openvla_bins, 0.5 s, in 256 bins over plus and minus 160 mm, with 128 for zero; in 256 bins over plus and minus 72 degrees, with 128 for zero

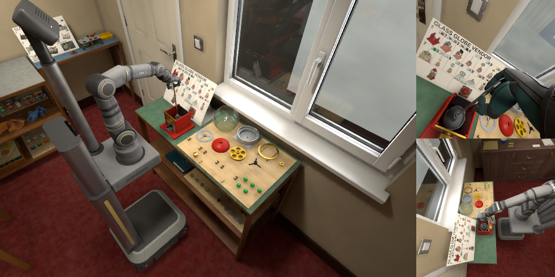R -198 -291 1363, -13 54 83, 83 -40 39, 8, tips 15 25 90, 15 54 92, 5 36 62. Base. Camera 1920, 0 -68 -74

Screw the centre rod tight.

128 128 128 128 66 61 26 128 128 128 128 128 128 128 128 128 128 128 128
